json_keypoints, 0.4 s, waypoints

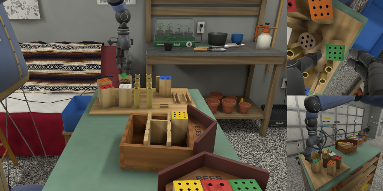R 632 243 979, -1 0 -100, -37 93 0, 71, tips 0 -47 177, 15 46 178, -15 46 178. Base. Camera 719 -958 1319, 1 92 -38, 100 -1 0
{"arm": {"points": [632.8, 243.2, 1099.4, 648.9, 200.5, 979.5, 615.5, 284.9, 979.4], "thumb": [0.0, -47.4, 176.6], "index": [15.2, 46.0, 177.9], "middle": [-15.2, 45.6, 178.1]}, "base": [0.0, 0.0, 0.000]}

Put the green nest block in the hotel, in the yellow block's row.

{"arm": {"points": [633.6, 242.7, 1066.6, 649.8, 199.9, 946.7, 616.3, 284.4, 946.5], "thumb": [0.0, -47.7, 176.6], "index": [15.2, 46.3, 178.0], "middle": [-15.2, 46.0, 178.2]}, "base": [0.1, 0.0, 0.000]}
